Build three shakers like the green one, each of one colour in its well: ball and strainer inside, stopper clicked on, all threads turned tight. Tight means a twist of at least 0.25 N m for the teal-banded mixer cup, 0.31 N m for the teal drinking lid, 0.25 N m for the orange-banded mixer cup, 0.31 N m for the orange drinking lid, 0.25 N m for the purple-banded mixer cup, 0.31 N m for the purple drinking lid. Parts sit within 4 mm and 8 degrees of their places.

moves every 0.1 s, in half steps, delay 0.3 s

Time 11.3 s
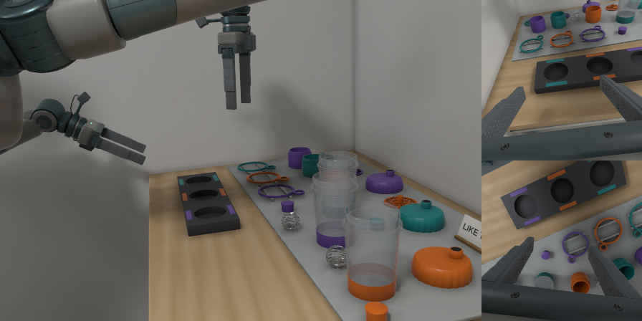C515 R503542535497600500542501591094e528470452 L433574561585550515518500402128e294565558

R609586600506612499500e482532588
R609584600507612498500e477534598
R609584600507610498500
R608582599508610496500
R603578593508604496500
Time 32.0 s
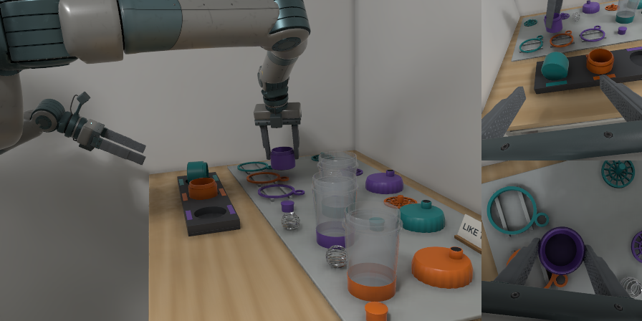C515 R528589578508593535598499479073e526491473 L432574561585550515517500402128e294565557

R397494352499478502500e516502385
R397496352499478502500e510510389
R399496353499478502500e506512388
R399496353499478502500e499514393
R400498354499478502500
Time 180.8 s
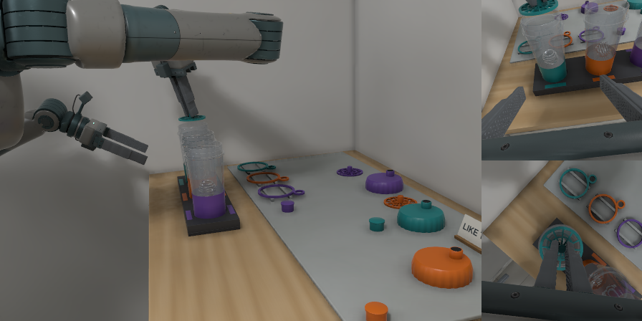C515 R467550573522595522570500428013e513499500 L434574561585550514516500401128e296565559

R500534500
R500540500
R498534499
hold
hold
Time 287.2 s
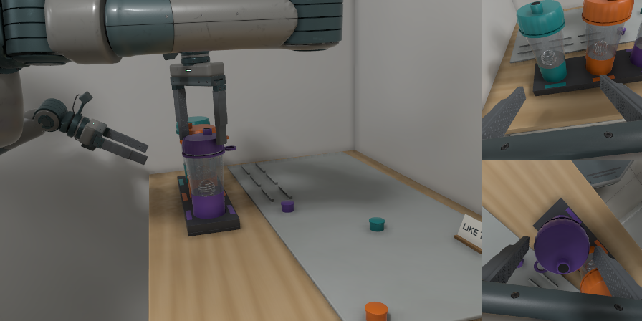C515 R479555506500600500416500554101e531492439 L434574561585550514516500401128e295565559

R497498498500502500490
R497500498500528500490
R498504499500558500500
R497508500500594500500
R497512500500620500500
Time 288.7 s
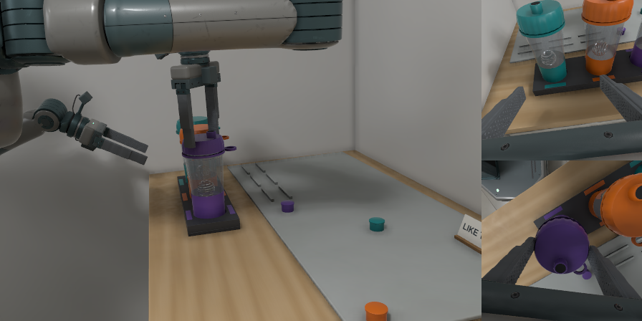C515 R479556506500600501566500575092e531493439 L434574561585550514516500401128e295564559

R498514499500644500500e500500503
R496518499500644500500
R496522499500644500500
R497524498500644500500
R497528498500644503500
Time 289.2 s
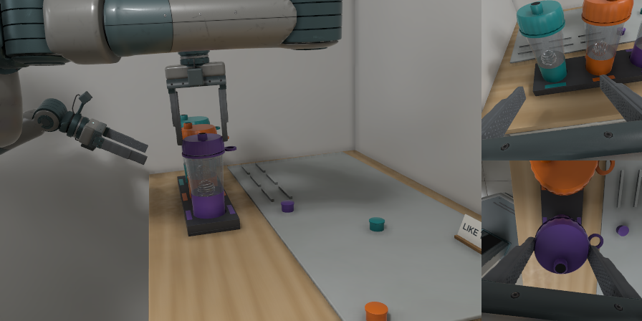C515 R479556506501600501598499483092e531492439 L434574561585550514516500401128e295564559

R497528498500644503500e500508497
R497524498500644503500e500504497
R496524499499642502500
R496524499499628502500
R496524499500608500500
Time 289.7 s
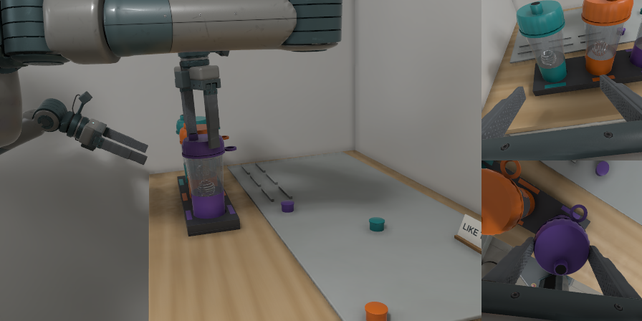C515 R479557506501600500545500411091e531493439 L434574561585550514516500401128e295564559

R496524499500572500500
R500500500500502500500
hold
hold
R498500499
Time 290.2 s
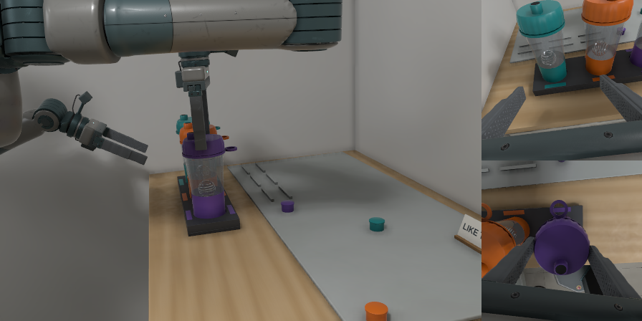C515 R479557506501600500497500400091e531493440 L434574561585550514516500401128e295564559

L497498498
R497502498
R497508500
R497512500501504498500
R497516500501510498500
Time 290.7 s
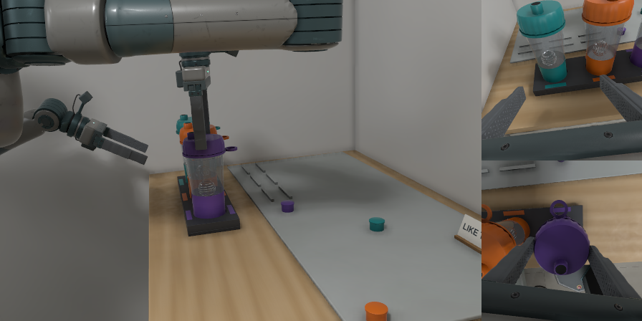C515 R479557506500600500496500400091e531493440 L434574561585550514516500401128e295564559

R497520500501520498500
R499520502501532498500
R499520502500536500500
R499520502502536501500
R499520502502528501500
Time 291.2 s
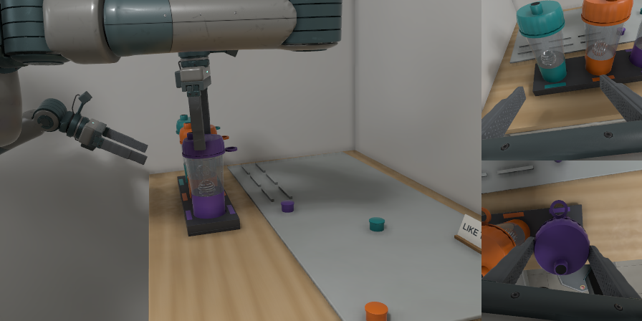C515 R479557506501600500488500401091e531493440 L434574561585550514516500401128e295564559

hold
R500520500500510500500
hold
hold
hold
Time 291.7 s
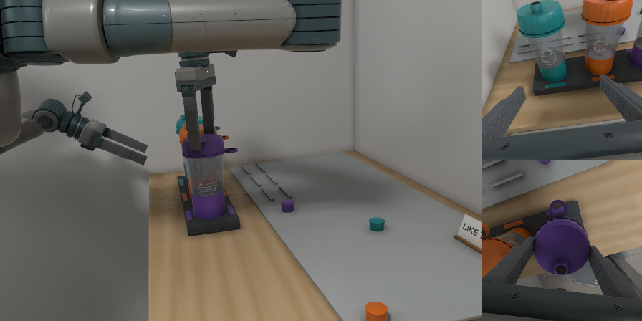C515 R479557506501600500473500404091e531493440 L434574561585550514516500401128e295564559

R498510499
R497500498501502498500
R497498498501494498500
R498498499501484498500
R500498497501468498500
R501498498501456498500
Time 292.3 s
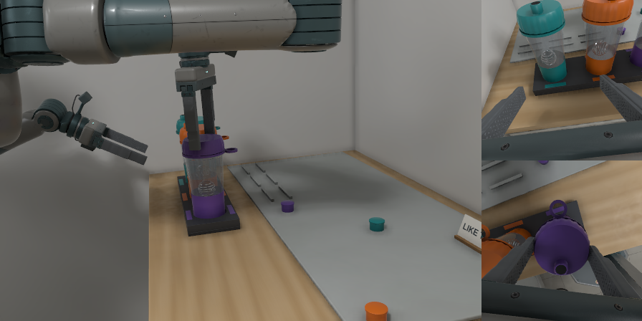C515 R479557506501600500471500404091e531493440 L434574561585550514516500401128e295564559

R501498498500458500500
R501500498500466500500
R498500499500480500500
R498500499501490498519
hold
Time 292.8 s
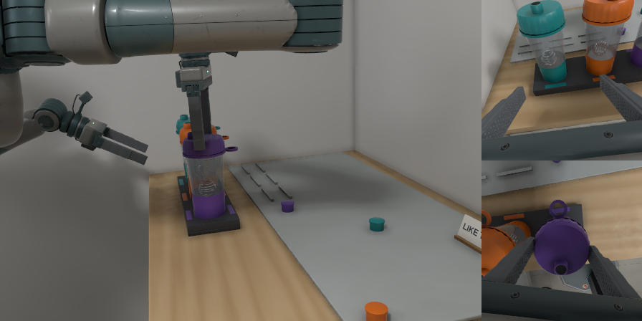C515 R479557506500600500495500400091e531493439 L434574561585550514516500401128e295564559

hold
hold
R497494500
R497478500
R501460498
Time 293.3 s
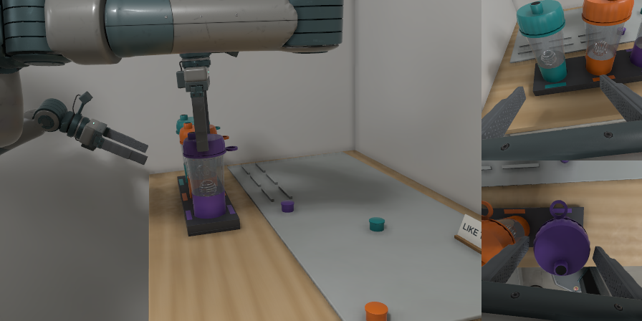C515 R479557506501600500501500400110e531494439 L434574561585550514516500401128e295564559

R519436492
R546424483
R585452469500498500500
R616494458500498500460
R636534452500498500460
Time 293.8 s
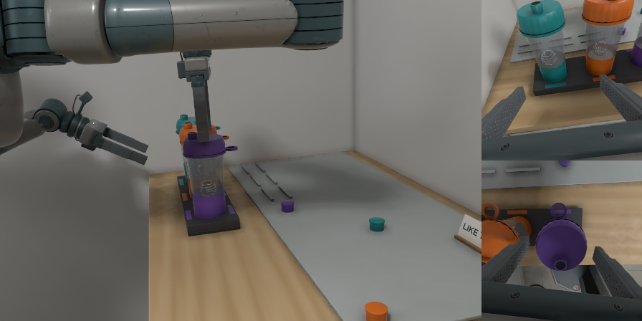C515 R481550506501600501501501400110e531492438 L434574561585550514516500401128e295564559

R644554452500498500460
R644566452500496497480
R641572452
R641576452
R640578454501498498500
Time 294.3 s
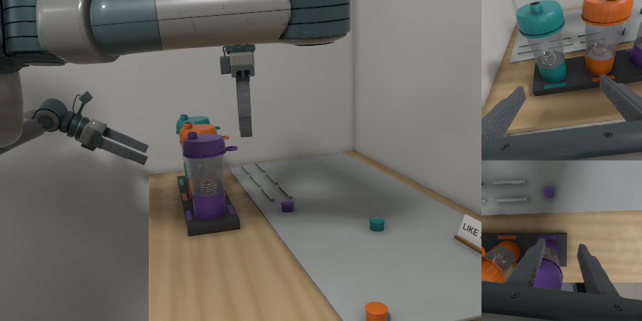C515 R506552497499600501503501400050e528490417 L434574561585550514516500401128e295564559

R638580453
R638582453501498498500
R637584454501498496500
R636586456501496496500
R630586457
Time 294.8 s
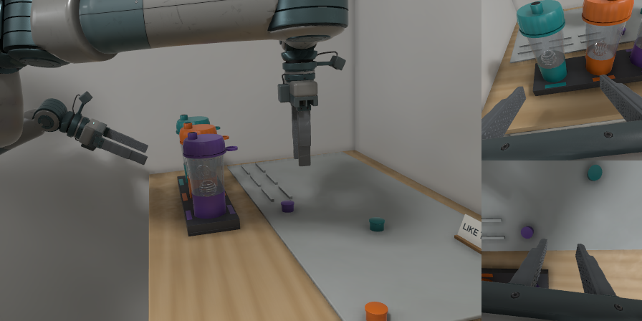C515 R538570486499600500505500400050e524488404 L434574561585550514516500401128e295564559

R623580459
R599564468500498497500
R570546478
R538526487
hold
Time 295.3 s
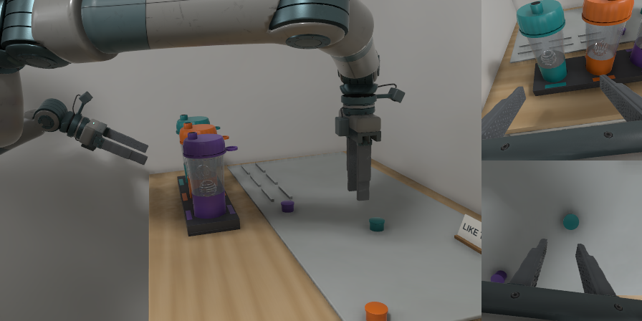C515 R563586478499600500506500400050e525490406 L434574561585550514516500401128e295564559

hold
hold
hold
hold
hold
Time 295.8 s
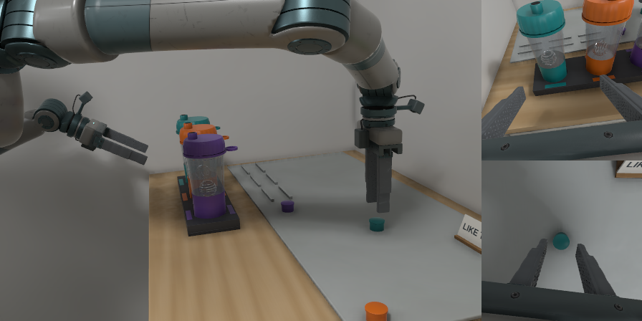C515 R570590476500600500507500400050e526492409 L434574561585550514516500401128e295564559

R497518500
R496536502
R497552500
R497552500
R498540499
R497524498
hold
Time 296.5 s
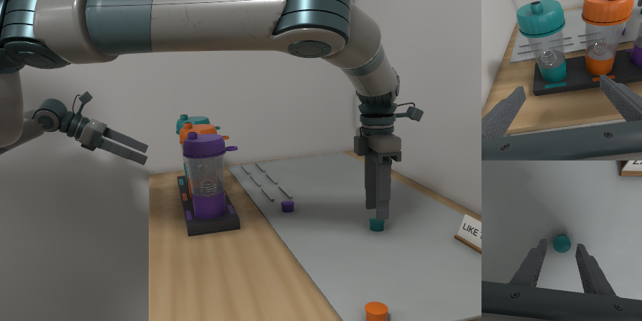C515 R570596476500600500507500400050e526493411 L434574561585550514516500401128e295564559

R497500500500500500460
R497498500500500500460
R497498500500500500468
hold
R498494499
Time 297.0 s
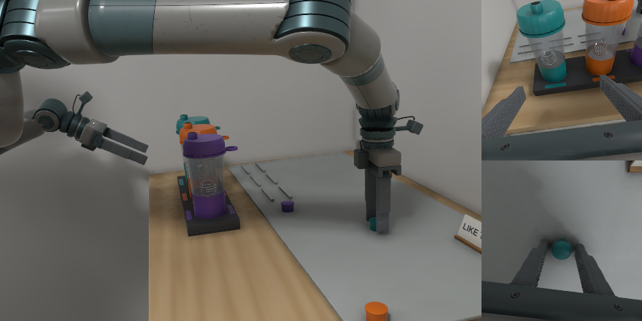C515 R570601476500600500507500400031e527495413 L434574561585550514516500401128e295564559

R496478499501496498500
R489458504501490498500
R465432526500474500500
R436414549500456500500
R409404571500442500500
R393404582500434500500
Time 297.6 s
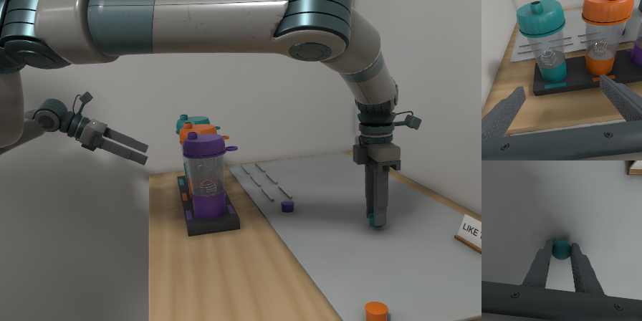C515 R569598477501600501510500401031e526494412 L434574561585550514516500401128e295564559

R386406588499432502500
R382410593499430502500
R381414595499430502500
R379418594500430503500
R376420594500430503500
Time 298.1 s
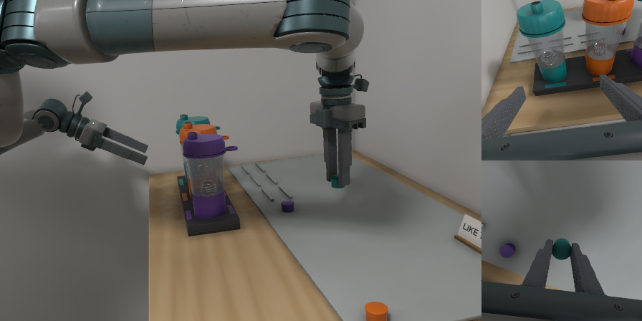C515 R550579493501600501551500414031e526491412 L434574561585550514516500401128e295564559

R377422597502430501500e515508595
R377426597500430500500
R375426598500430500500
R374430597500432500500
R373432599500432500500
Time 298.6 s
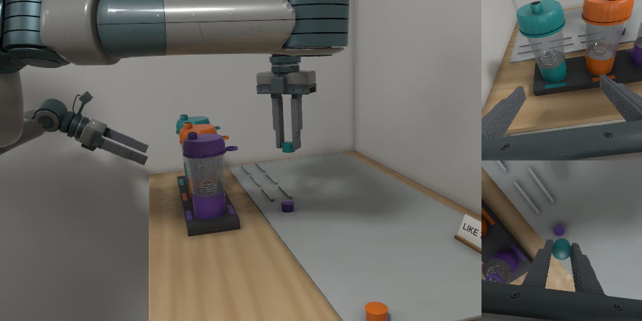C515 R526562513500600501586501450031e529494425 L434574561585550514516500401128e295564559

R373434599500430500500
R371436600500430500500
R370442599499430502500e468488655
R369450601499430502500e458486655
R371462600502432501500e449474650
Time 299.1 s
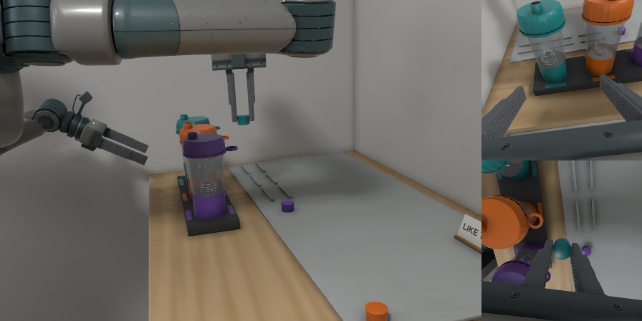C515 R500548535500600501600500498031e530495452 L434574561585550514516500401128e295564559

R376478594502436501500e447470634
R406500572502450501500e455478600
R437516545502464501500
R468520521502480501500
hold
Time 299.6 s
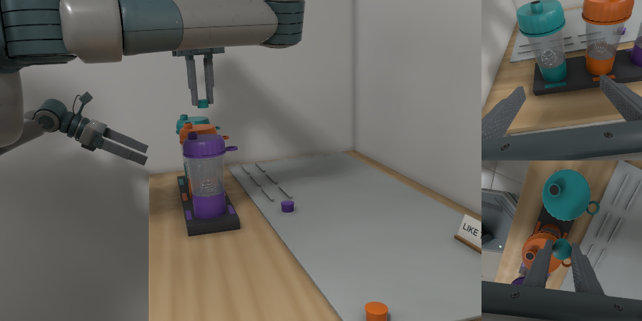C515 R475540556499600500589501545031e522491484 L434574561585550514516500401128e295564559

hold
hold
R497498500501500498500
hold
hold
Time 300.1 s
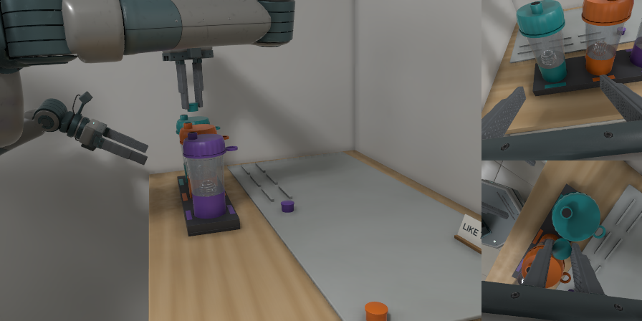C515 R469543560499600500583501556031e518490492 L434574561585550514516500401128e295564559

hold
R489498507
R481498521
R467500543
R456504557
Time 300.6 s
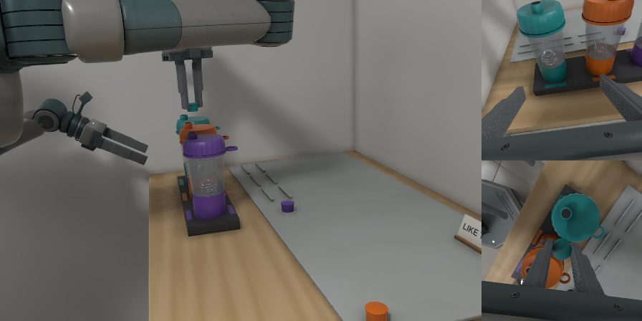C515 R469543560499600501583500556031e518490492 L434574561585550514516500401128e295564559

R457510555
R467514543
R480516522
R491518508
R497518500
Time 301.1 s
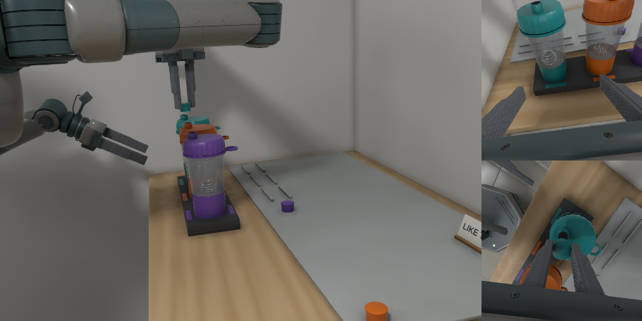C515 R463545570499600500583501556031e513491501 L434574561585550514516500401128e295564559

R498518499
R498514499
hold
hold
hold
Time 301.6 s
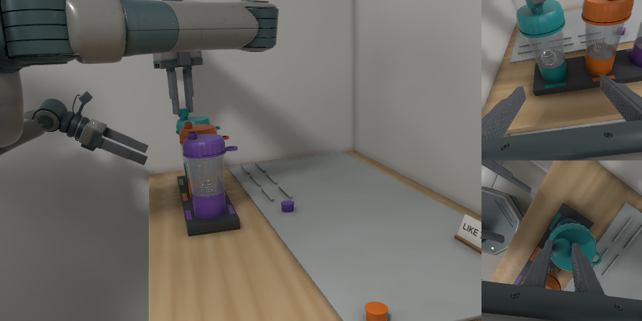C515 R461549572499600501583500556031e511493503 L434574561585550514516500401128e295564559

hold
hold
hold
R500498497
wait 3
R498508499
R498518499
R498524499
R498524499
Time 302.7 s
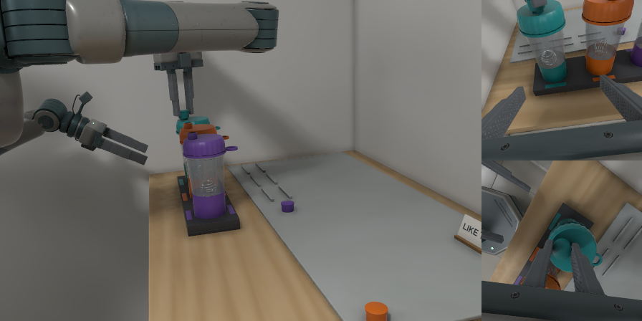C515 R461549572499600501583500556031e511494503 L434574561585550514516500401128e295564559

R498526499
R498524499
R498516499
R500508497
R500498497
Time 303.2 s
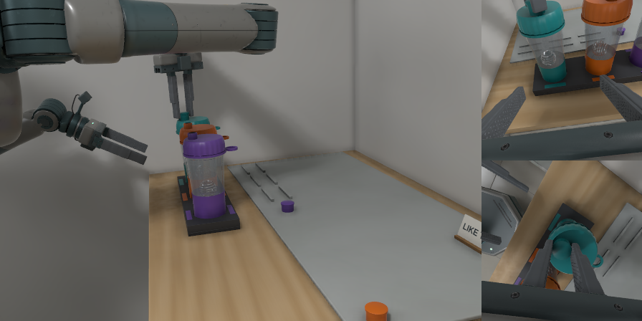C515 R461551572499600501583500556031e511495503 L434574561585550514516500401128e295564559

R500492497
R498490499
hold
hold
hold
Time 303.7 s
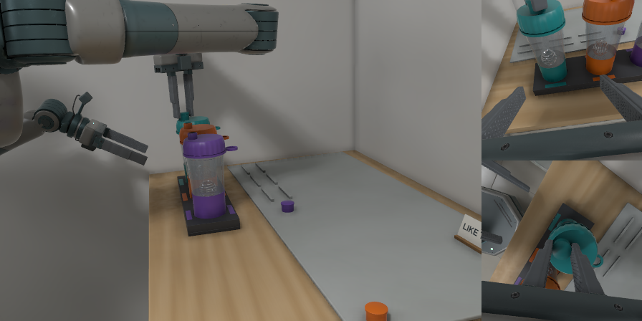C515 R461551572499600501583500556031e511495503 L434574561585550514516500401128e295564559

hold
hold
R501500496
R502504494
hold
R500500497500500500515
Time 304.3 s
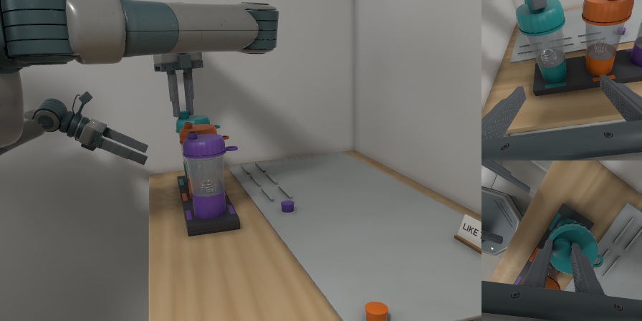C515 R461550572499600501583500556031e511494503 L434574561585550514516500401128e295564559

hold
hold
hold
R498496499
R500478497
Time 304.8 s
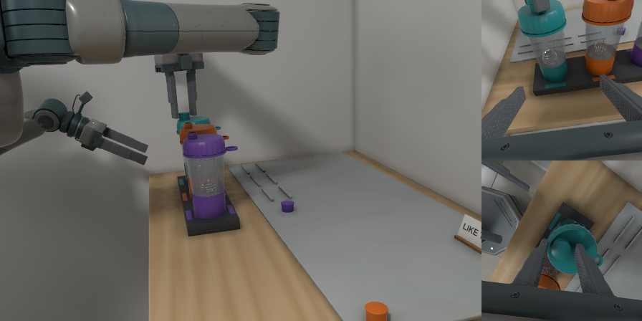C515 R462551572499600501583500556046e511495503 L434574561585550514516500401128e295564559

R502458491
R515434464
R534424427
R553436386
R568460360
R573486347
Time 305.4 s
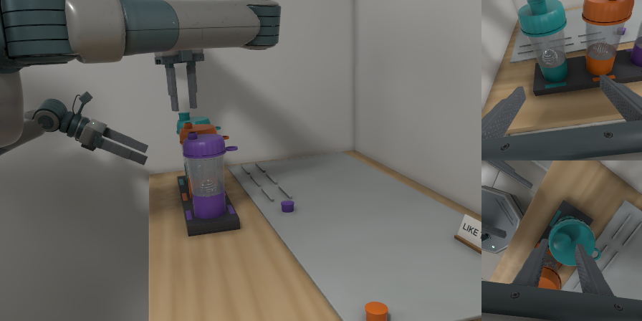C515 R464542567499600501583500556046e514490499 L434574561585550514516500401128e295564559

R577502342e560502344
R576514341e552504332
R574520340497500500504e542504322
R573524341e530504315
R573528341
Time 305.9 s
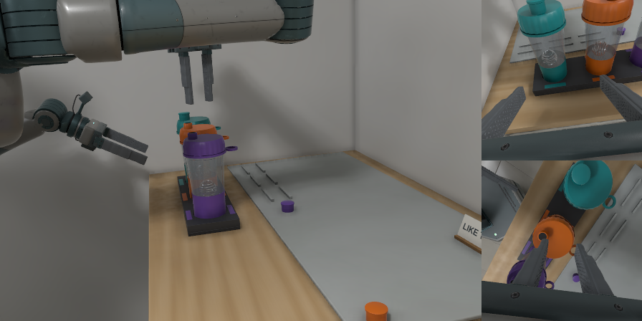C515 R479538537499600501583500556046e527489468 L434574561585550514516500401128e295564559

R574530342
R573532344
R573534344
R572536346
R572540346
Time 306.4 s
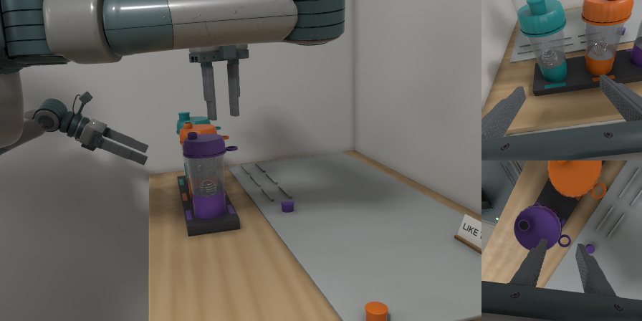C515 R495545504499600501583500556050e530489427 L434574561585550514516500401128e295564559

R572542346e423476321
R571544347e414476334
R572544348e407478349
R571546347e403478367
R571550347e404480385
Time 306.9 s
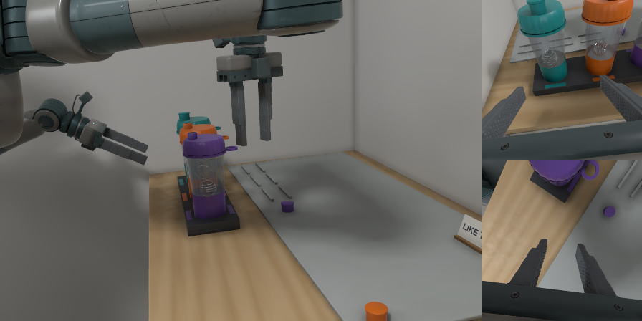C515 R509552475499600501583501556050e519486394 L434574561585550514516500401128e295564559

R571552350e407484398
R571554350e415488417
R571556350e423494430
R570560352e433500443
R569564353e444506454
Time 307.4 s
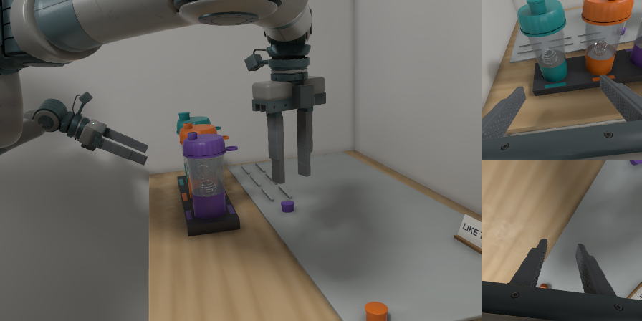C515 R525564441498600501583501556050e495481362 L434574561585550514516500401128e295564559

R569568356e457512467
R564576362e470520477
R560580374e483526486
R545572406e495528494
R528560438e503524500 Le503500500
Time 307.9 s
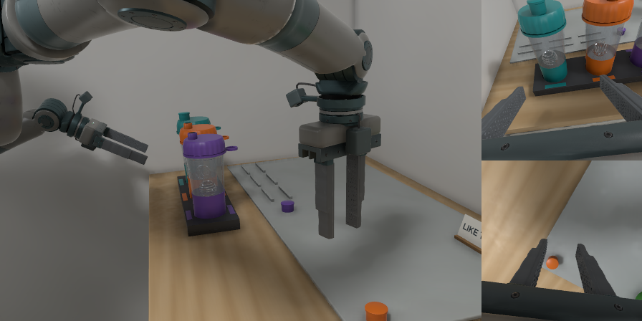C515 R539579410498600501583501556050e484483353 L434574561585550514516500401128e295564559

R513538470
hold
R500502497
hold
hold
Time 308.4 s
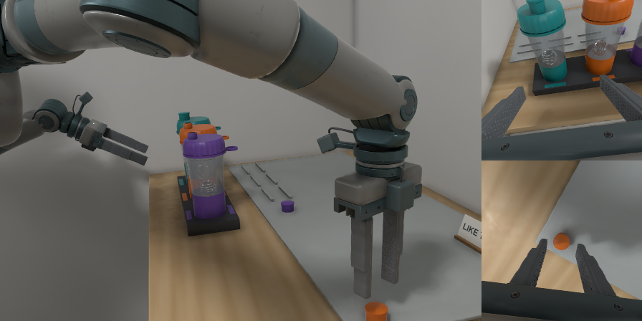C515 R546590397499600501583501556050e483487352 L434574561585550514516500401128e295564559

R497516500
R496536502
R496550502
R496552499e513528510
R497540498
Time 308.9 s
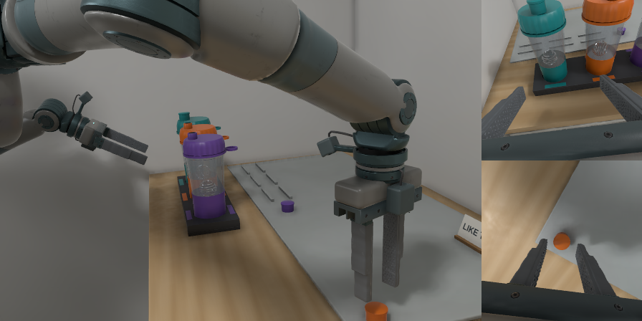C515 R546593397499600500583501556050e484488353 L434574561585550514516500401128e295564559

R497524498
hold
R497502500500500500460
R497500500500500500460
R498498499500500500460
